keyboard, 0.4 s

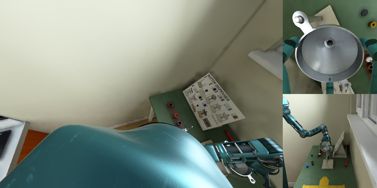R 547 652 -37, 1 100 1, -72 0 69, 134, tips 0 -76 153, 65 38 153, -65 38 153. Base. Camera 875, 0 85 53, 100 0 0

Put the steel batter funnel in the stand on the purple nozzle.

> f7 x15 middle 0 -1 0
